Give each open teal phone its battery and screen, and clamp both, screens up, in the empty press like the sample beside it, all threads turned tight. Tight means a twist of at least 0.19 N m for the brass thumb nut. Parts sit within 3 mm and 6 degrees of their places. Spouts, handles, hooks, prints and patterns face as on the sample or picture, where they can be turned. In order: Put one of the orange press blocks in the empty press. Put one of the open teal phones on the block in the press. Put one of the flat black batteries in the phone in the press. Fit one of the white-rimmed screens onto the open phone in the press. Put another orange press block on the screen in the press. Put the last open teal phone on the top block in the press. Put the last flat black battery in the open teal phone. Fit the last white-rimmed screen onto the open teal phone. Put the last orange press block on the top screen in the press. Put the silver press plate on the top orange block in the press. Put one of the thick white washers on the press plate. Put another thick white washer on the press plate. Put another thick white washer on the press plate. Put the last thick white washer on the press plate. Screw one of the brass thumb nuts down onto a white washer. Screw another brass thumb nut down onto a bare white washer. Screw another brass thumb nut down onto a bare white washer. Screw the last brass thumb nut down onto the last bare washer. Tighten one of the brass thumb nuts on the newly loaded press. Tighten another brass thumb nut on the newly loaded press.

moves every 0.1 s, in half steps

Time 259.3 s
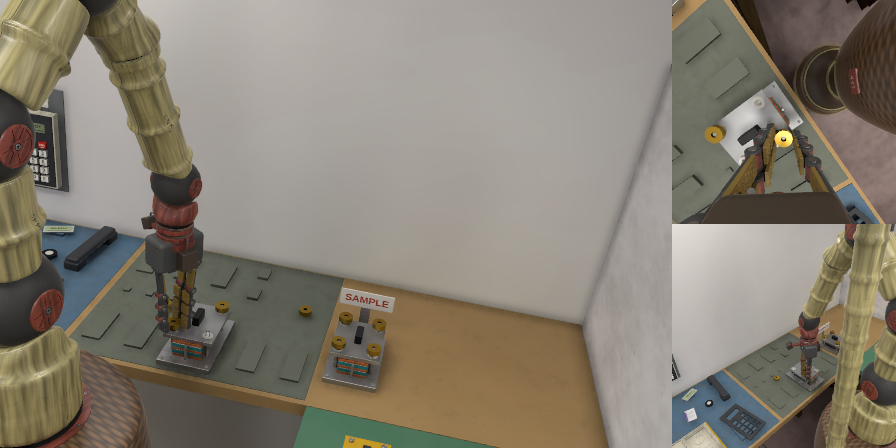C527 R449699523500600500425500434026e427540473

R501498498501606498510
R501496498500588500506
R502496497500560500500
R502496497500512500500
R500498496500466500500
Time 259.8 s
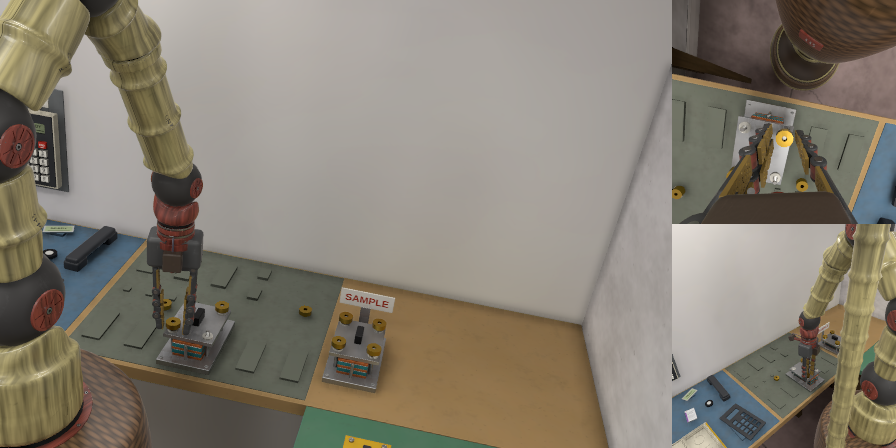C527 R449699523500600500400500490036e427540473

R499498497501426498500
R498498499500402500500
R498498499500392500500
R500496500502390501500
R499496497502390501500
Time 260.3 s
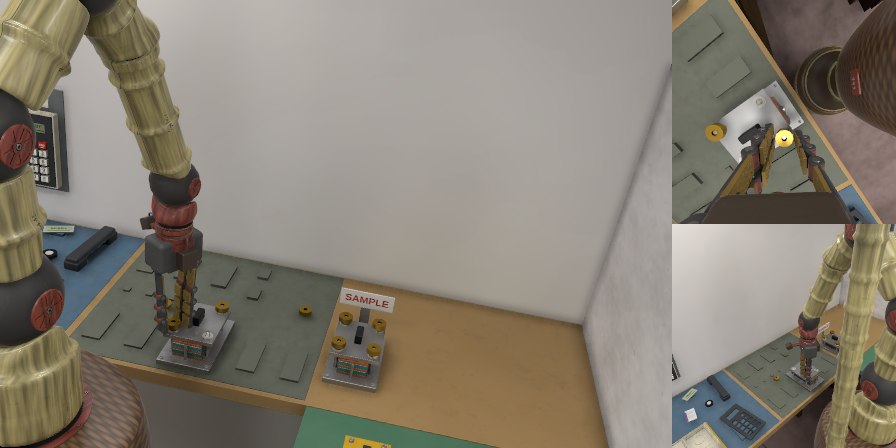C527 R448699523501600500441501419032e427540473

R500496496500390500500
R500498496500390500500
R502498497500390500500
R502498497500390500500
R502496497500390500500
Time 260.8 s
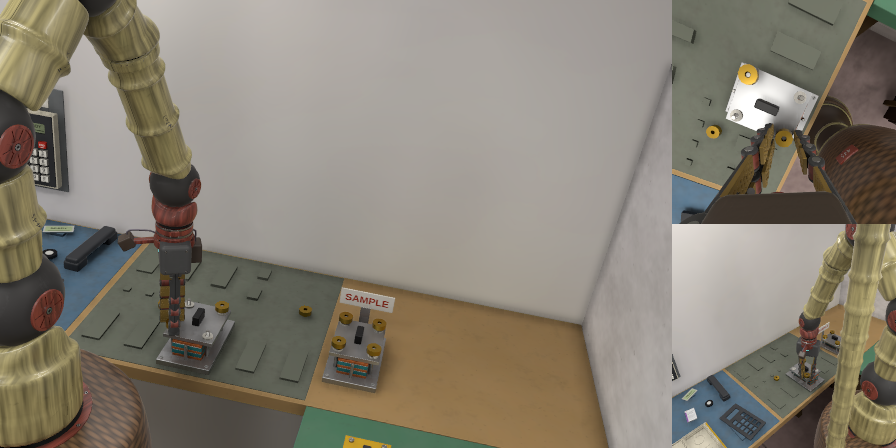C527 R449699523501600501537500407032e427540473

R501496498500392500500
R501498498500392500500
R501498498500390500500
R501498498500390500500
R501496498500390500500
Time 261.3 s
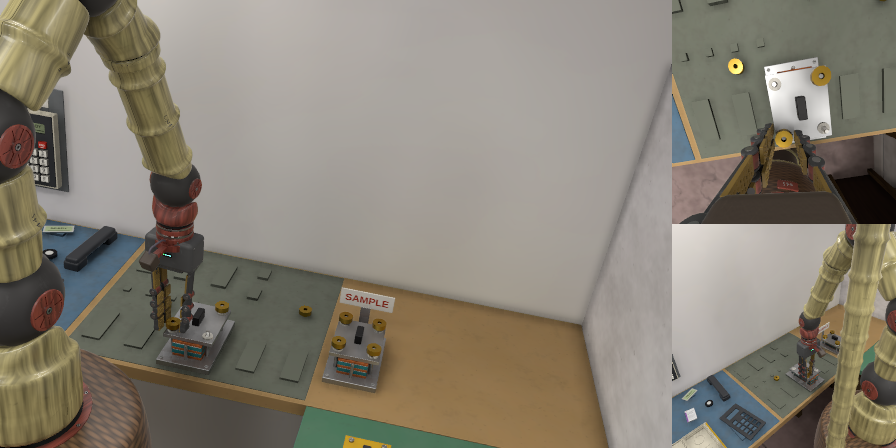C527 R449699523500600501598500480032e427540473

R499496497500390500500
R499496497500390500500
R502498497500390500500
R502498497500390500500
R501498498500390500500
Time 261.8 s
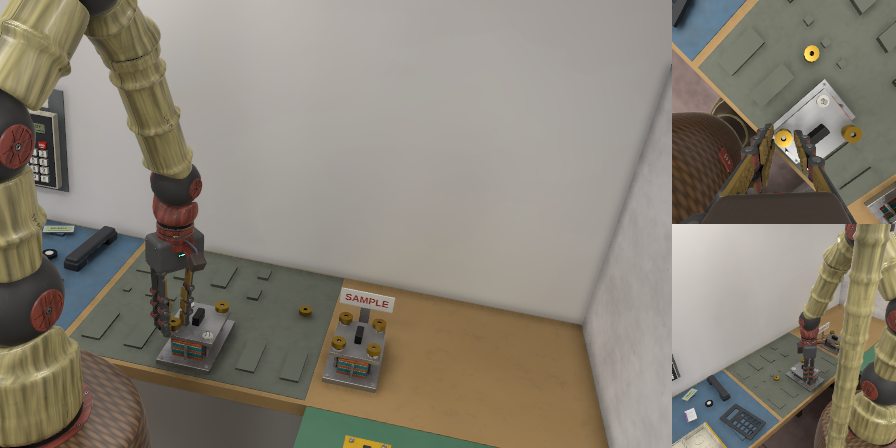C527 R449699523500600500569500572032e427540473

R499498497500390500500
R499496497500390500500
R499496497500390500500
R501496498500390500500
R501498498500390500500
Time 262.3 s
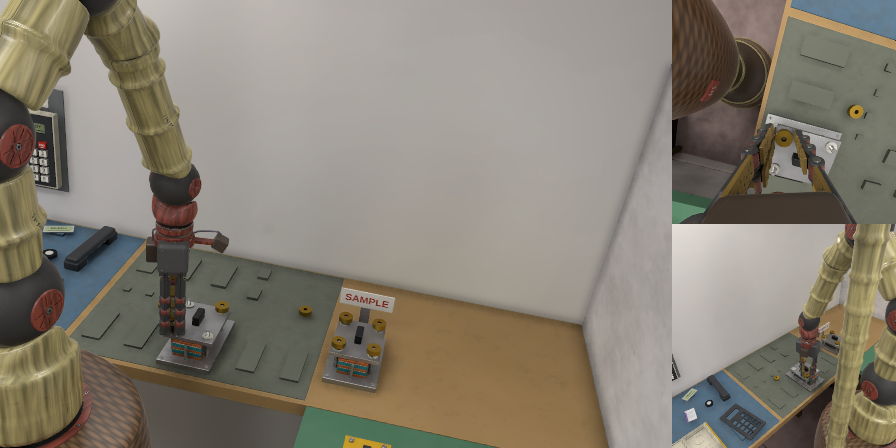C527 R449699523501600500476500597032e427540473

R499498497502394501492
R500498496502414501500
R502496497500438500500
R501496498500466500500
hold
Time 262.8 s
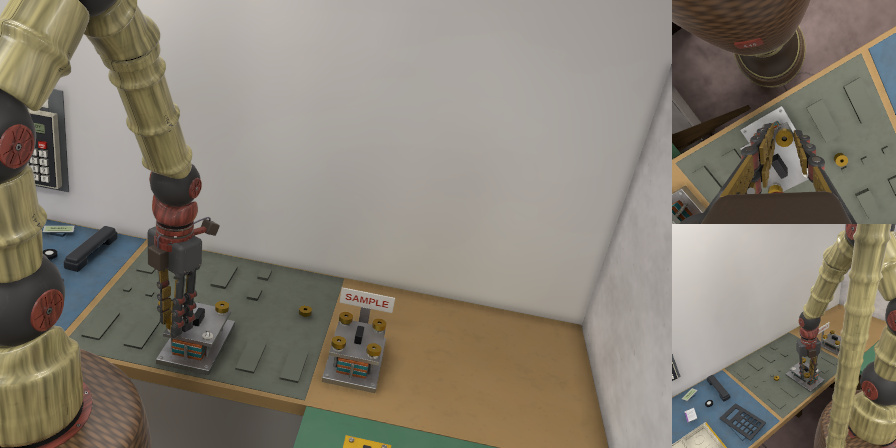C527 R449699523501600500420500560030e427540473

R501498498500498500500
hold
hold
R502498497500500500496
hold
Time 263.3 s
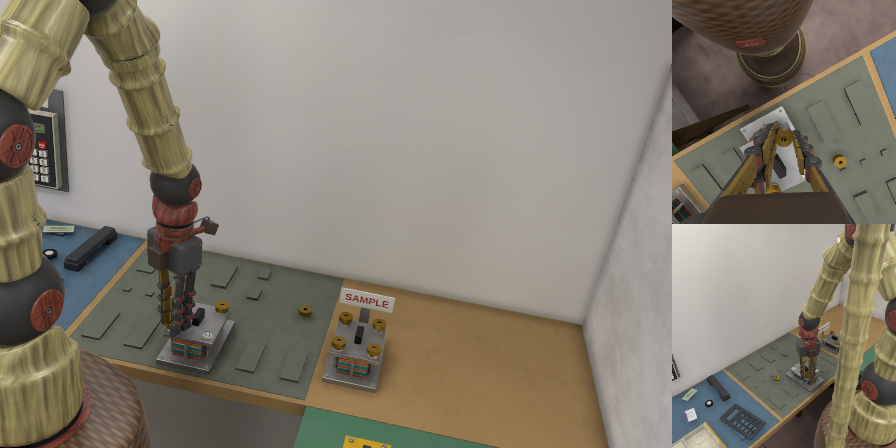C527 R449699523500600500419500559026e427540473

hold
R502498497500522500500
R501498498500548500500
R501498498500578500500
R501498498500598500500
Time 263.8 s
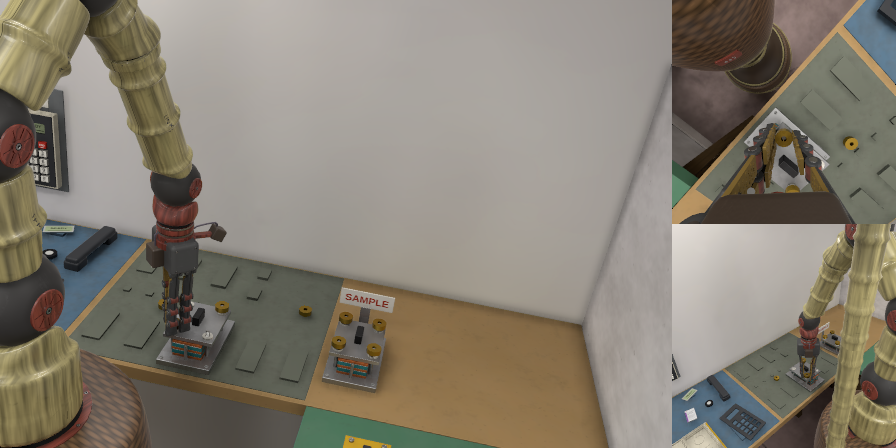C527 R449699523500600500450500587026e427540473

R501498498500608500500
R501498498500610500500
R501498498500610500500
R501498498500610500500
R501498498500610500500
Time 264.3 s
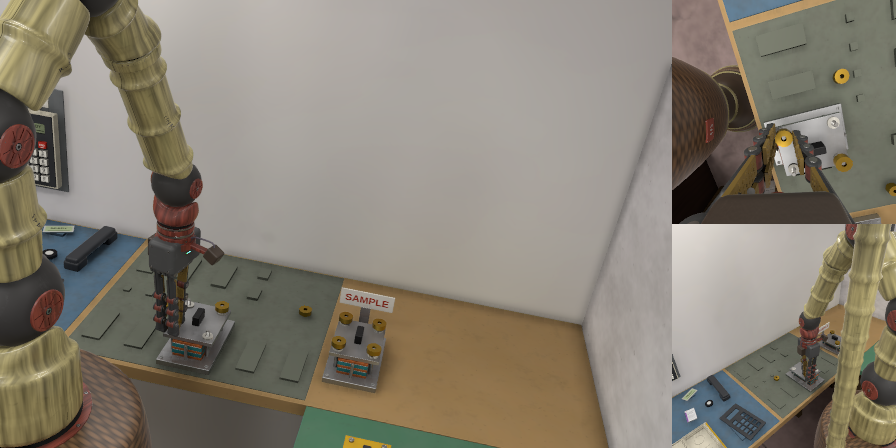C527 R449699523500600500546500589026e427540473

R501498498500610500500
R501498498500610500500
R501498498500610500500
R501498498500610500500
R501498498500610500500
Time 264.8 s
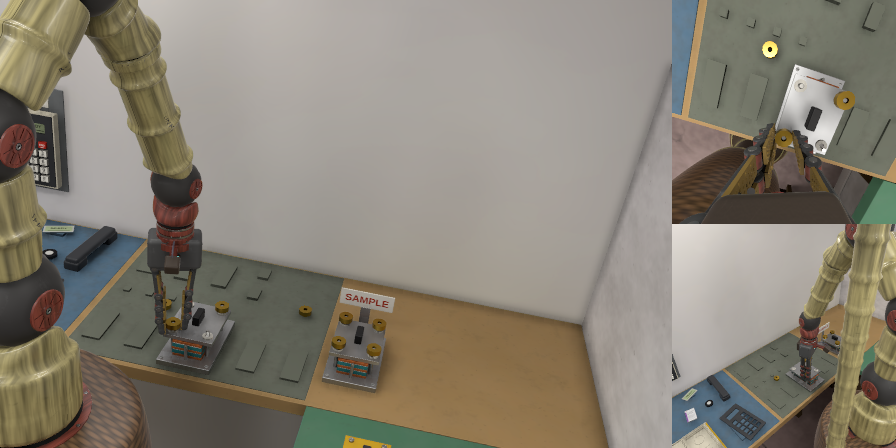C527 R449699523500600500600500508026e427540473

R501498498500610500500
R501498498500610500500
R501498498500610500500
R501498498501610498500
R501498498501608498500
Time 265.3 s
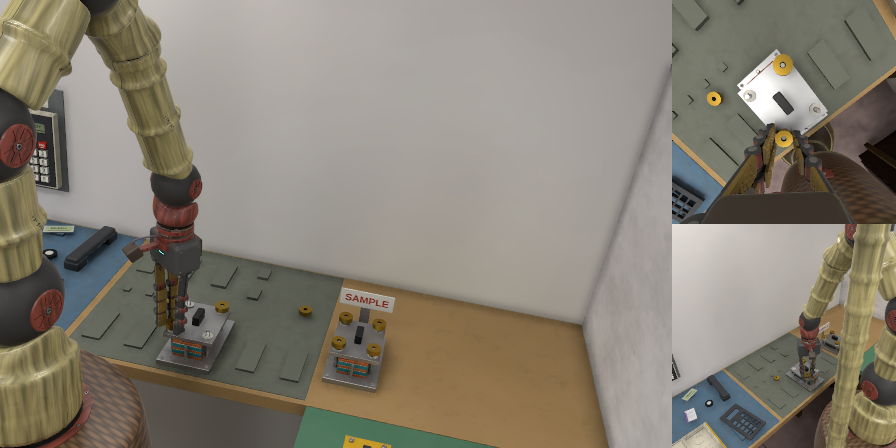C527 R449699523500600500561500420026e427540473

R501498498500608500500
R501498498500610500500
R501498498500610500500
R501498498501610498500
R501498498500610500500
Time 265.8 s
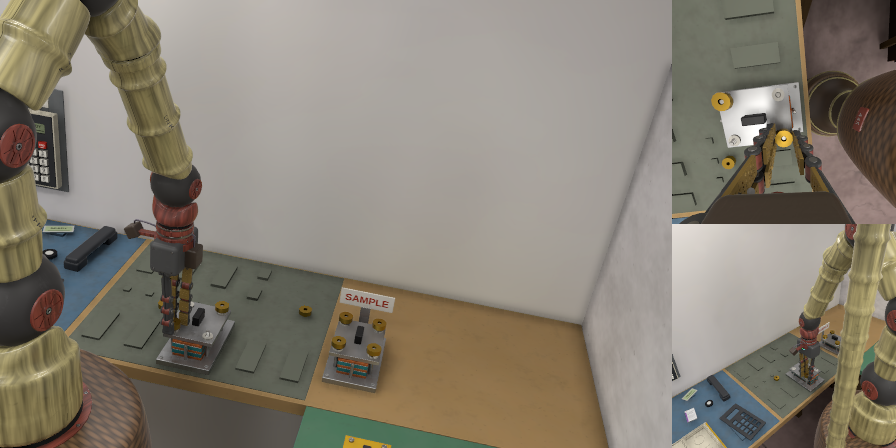C527 R449699523500600500466500406026e427540473

R501498498500610500500
R501498498500610500500
R501498498498610499500
R501498498498606499510
R501498498500588500505
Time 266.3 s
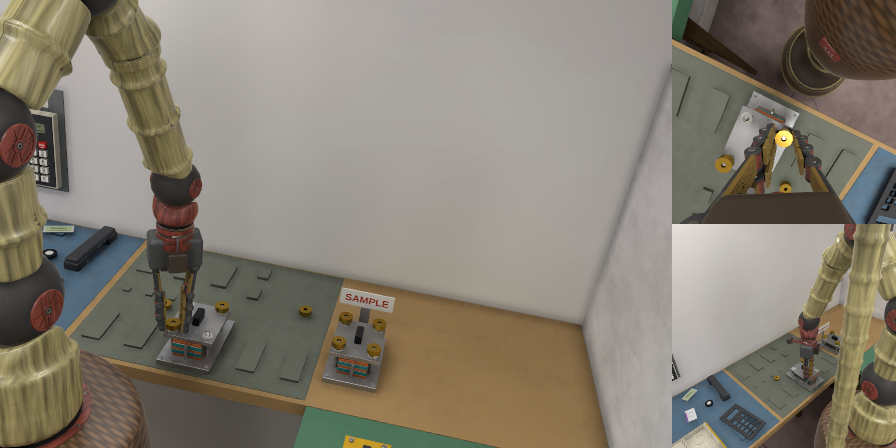C527 R449699523500600500403500476026e428540474

R502498497501560498500
R502498497501512498500
R500498496500466500500
R499498497499426502500
R499496497500402500500
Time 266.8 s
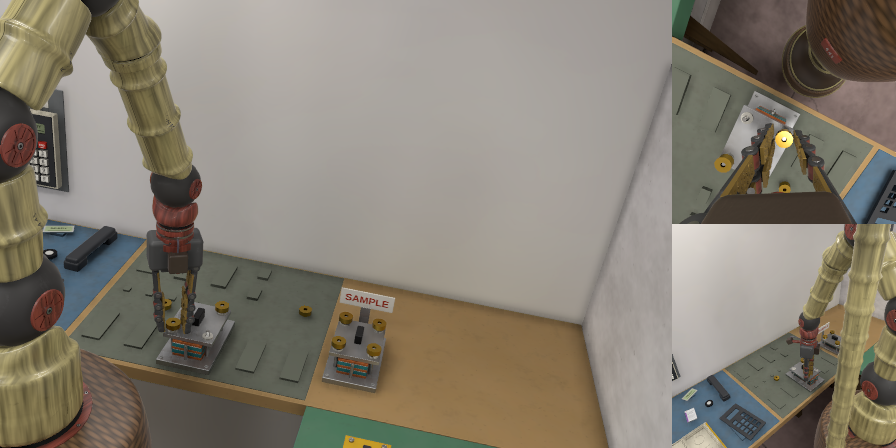C527 R449699523500600500410500457031e428540474

R500496500502392501500
R498496499502390501500
R499498497500390500500
R499498497500390500500
R500498496500390500500
